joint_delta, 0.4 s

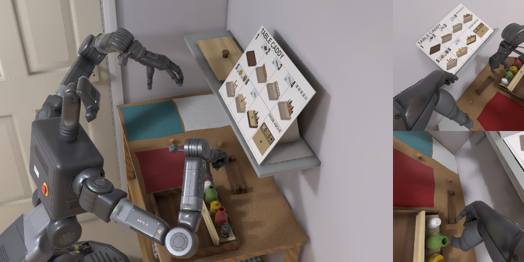R joints 82 61 -36 117 78 -92 6, 499 -284 154, 13 -18 -98, 80 60 0, 30, tips 15 16 125, 15 77 126, 6 43 74, -10 41 66, -21 39 60. L joints 137 25 -65 96 -88 84 -137, 450 -11 393, 21 -15 -97, -77 58 -26, 96, tips 15 12 123, 21 -106 124, 4 -106 125, -13 -107 122, -28 -104 102. Torso joints 146. Base. Camera -270 -1378 1468, 41 65 -64, 86 -52 2

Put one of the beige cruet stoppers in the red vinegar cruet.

R496403452472444552390499t500500500i500501500m500500500r500500499l500500500 B500500500
